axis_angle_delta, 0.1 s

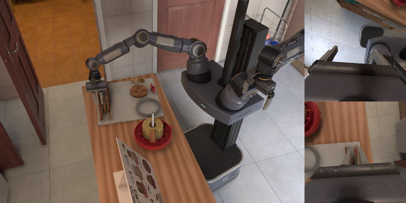R 696 -248 143, 14 38 -91, 94 -34 0, 24. L 180 359 404, 0 0 -100, 0 -100 0, 110. Base. Camera 1014 874 1233, -37 -62 -69, -85 52 0

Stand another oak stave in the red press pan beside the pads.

right position: 0.1 0.1 -2.2; rotation: 0.02 0.19 -0.98 0.5
left position: 0.0 0.0 0.0
base: 0.0 0.0 0.0
